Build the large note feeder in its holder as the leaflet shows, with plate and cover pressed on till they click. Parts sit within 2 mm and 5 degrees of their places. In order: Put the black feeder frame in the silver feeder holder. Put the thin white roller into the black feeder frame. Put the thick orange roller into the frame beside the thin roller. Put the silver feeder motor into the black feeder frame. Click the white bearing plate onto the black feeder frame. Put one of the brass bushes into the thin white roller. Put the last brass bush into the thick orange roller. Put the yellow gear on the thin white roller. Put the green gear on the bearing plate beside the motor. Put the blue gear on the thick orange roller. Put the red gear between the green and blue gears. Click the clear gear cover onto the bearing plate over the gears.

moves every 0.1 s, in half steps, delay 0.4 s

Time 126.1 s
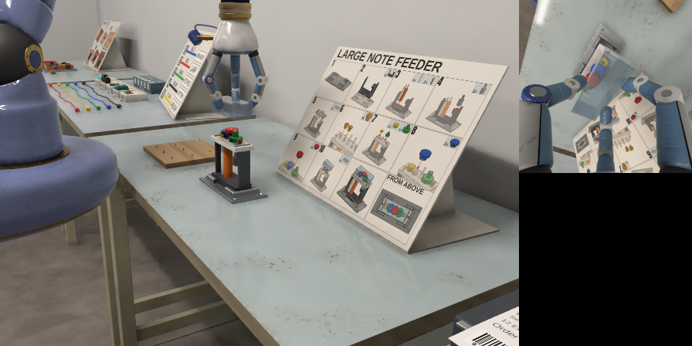C518 R486541488499600500584501554048t500465647i526516646m474516646e413452509

Rt500507498i495497498m505497498
Rt500505499i498498499m502497499
Rt500504499i501497500m498499501
R498502499t500503499i502497500m496499501
R498506499501500498500i503497500
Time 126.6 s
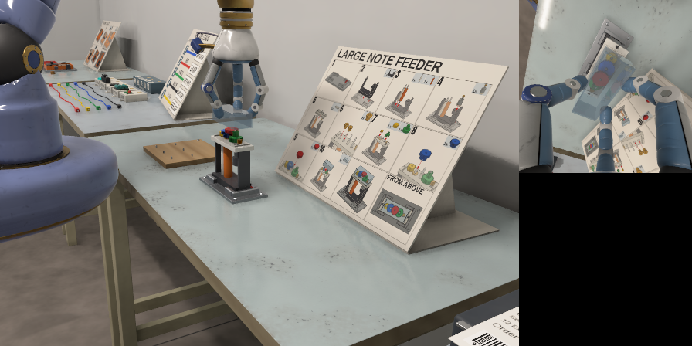C518 R486544484499600499588502548047t500466647i525516646m474516646e416453510

R498514499
R498518499t500505499i500497500m500497500
R501520498t500508498i495494498m505494498
R500520500t500510497i492493497m508493497
R500518500i493493497m506494497
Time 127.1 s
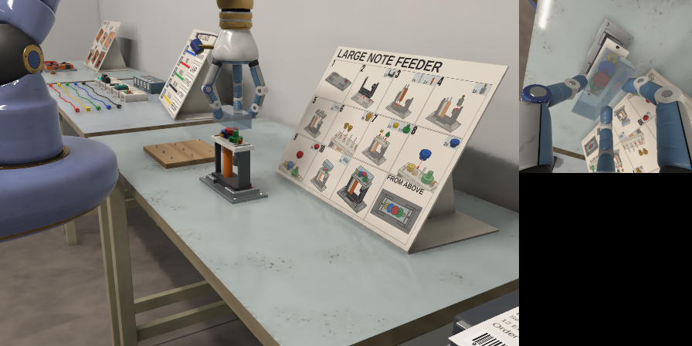C518 R486545484499600499588501548048t500465647i526516646m474516646e415453510

R500516500t500508498i496495498m504495498
R500514500t500507498i498496499m502496499
R500512500m501496499
R500506500t500506499i499496500
R500502500t500507498i498496499
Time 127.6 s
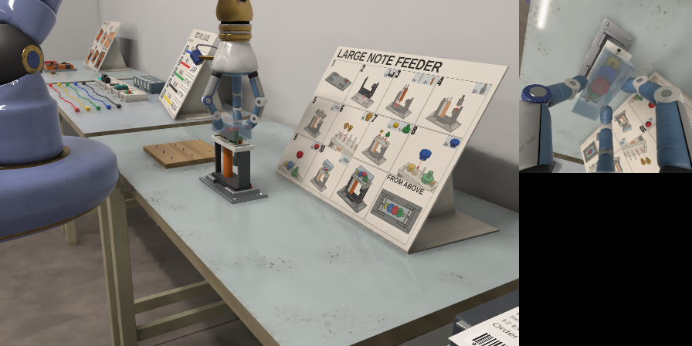C518 R486550484499600499588501548046t500466647i525515646m476515646e417454511

Rt500508498i497495499m503494499
hold
Rt500511497i493493497m506492497
Rt500521493i481486491m518486491
Rt500532486i469479481m530479481
Rt500534483i469478478m532478478
Rt500537482i478478483m522478483
R500506500t500536483i489478489m512477489
